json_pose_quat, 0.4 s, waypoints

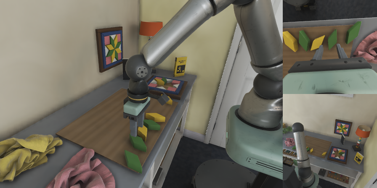R 446 322 78, 0 0 -100, -4 100 0, 45. Base. Camera 246 720 446, 38 -80 -46, -90 -44 3
{"arm": {"position": [0.446, 0.322, 0.078], "rotation": [0.001, -0.022, 1.000, -0.001], "gripper": 0.045}, "base": [0.000, 0.000, 0.000]}

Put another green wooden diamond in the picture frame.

{"arm": {"position": [0.443, 0.333, 0.067], "rotation": [0.000, -0.022, 1.000, -0.002]}}
